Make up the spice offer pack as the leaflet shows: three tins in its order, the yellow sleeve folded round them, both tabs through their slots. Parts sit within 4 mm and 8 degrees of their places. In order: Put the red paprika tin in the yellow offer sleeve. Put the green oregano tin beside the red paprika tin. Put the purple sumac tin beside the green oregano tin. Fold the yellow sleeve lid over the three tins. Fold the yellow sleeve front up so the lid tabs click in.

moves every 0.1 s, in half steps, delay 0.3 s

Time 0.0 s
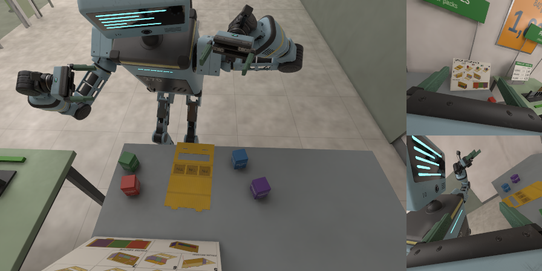C552 R402613397599507508504541409110e340676431 L515578367464507407407496535110e593619442

hold
B500501500
B500504499
B500507498
B501511498
B501515497
B501519496
B501522495
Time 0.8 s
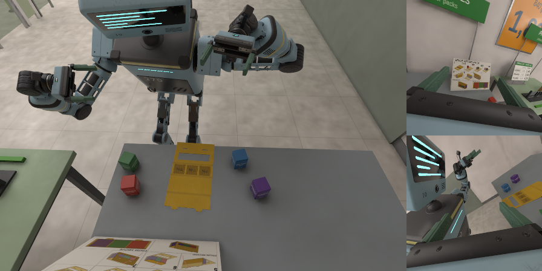C552 R403613397599507508504541409110e342676431 L516578366464507407407496536110e594619441

B501525495
B501527494
B502530493
B502532493
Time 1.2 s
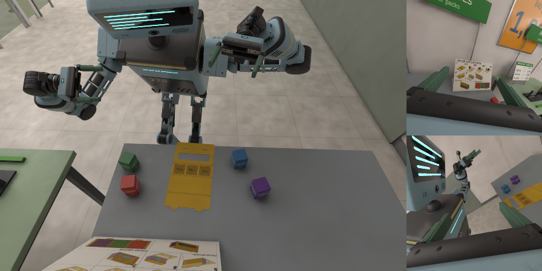C552 R409613396600507507503541409110e349676430 L522578364463507407407496537110e601619438

B502534493
B502536492
B502537492
B502538492
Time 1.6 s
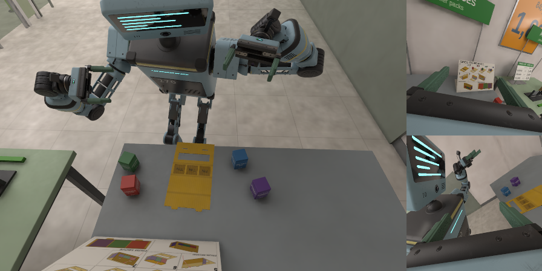C552 R420613394600507505501541409110e360676429 L532578360461507408408496538110e613619432

B502539492
B502539491
B502538491
B502538492
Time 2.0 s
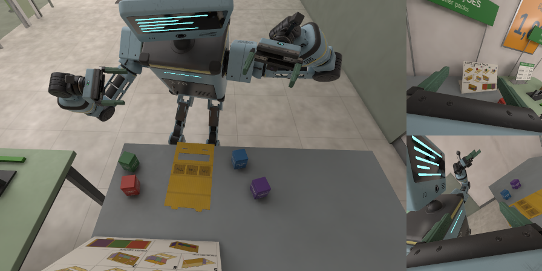C552 R434613391600507502499541409110e374676428 L545578354459507409409496541110e627619424

B502537492
B502535492
B502534493
B502532493
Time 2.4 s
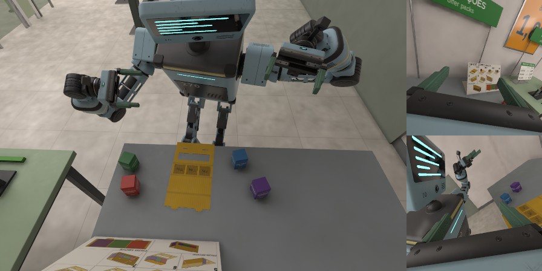C552 R447613387600507500497541409110e389676426 L558578348457507410410496543110e642619416

B501530493
B501527494
B501524495
B501521496
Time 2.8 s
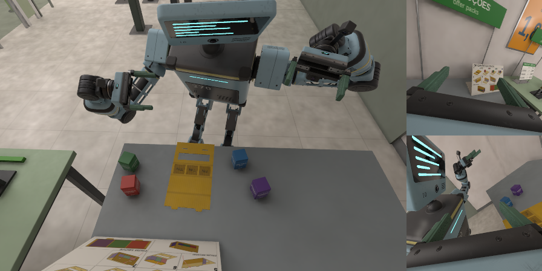C552 R460613384600507497495541409110e402676424 L569578342455507411411496545110e654619408

B501518496
B501515497
B501511497
B500507498
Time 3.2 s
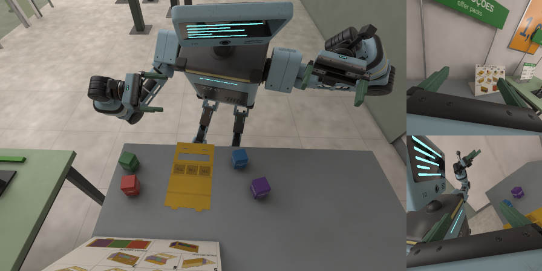C552 R469613382600507496493541409110e412676422 L577578338453507412412496546110e664619402

hold
hold
hold
hold
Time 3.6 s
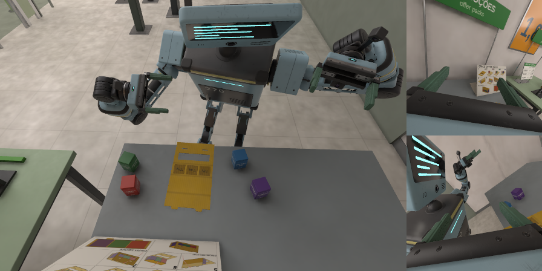C552 R473613380600507495492541409110e416676421 L581578335453507412412496547110e668619399

hold
hold
hold
R496506493501504504500
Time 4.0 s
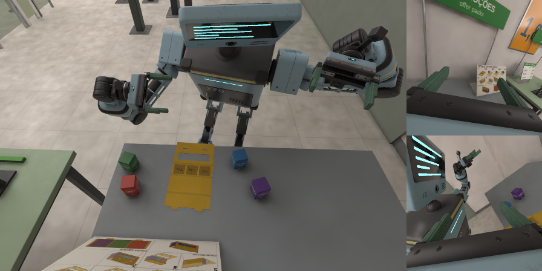C552 R472613380600507495492541409110e416676422 L581578335453507412412496547110e668619400

R489514484502508508497
R482524474504516513500
R477534463507522519500
R471538456508524521500
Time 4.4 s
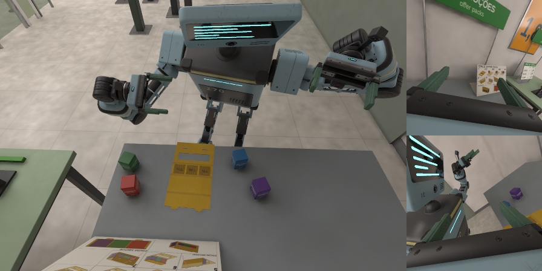C552 R472614379599509493490541409110e416676422 L581578335453507412412496547110e668619399

R469540455506526523496
R468542453507528525500
R468542453508528523500
R468542453508528523500
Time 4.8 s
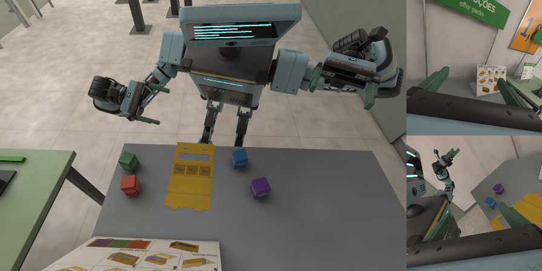C552 R466621371595523478470543415103e411673425 L581578335453507412412496547110e668619399

R467542455506528523496
R467540455507528525500
R467540455509526525500e490484501
R465540456508526523500e493486498
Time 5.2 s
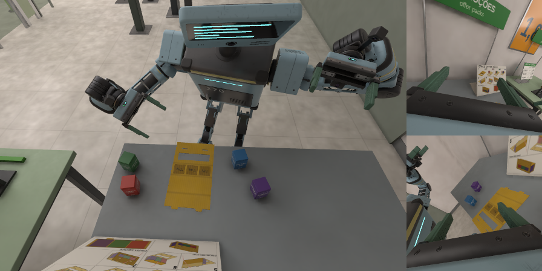C552 R460631361583541462446540426099e406669429 L581578335453507412412496547110e668619399

R465542456506528523496e495488497
R463540456507528525500
R463540456508528523500
R465540456506528523500
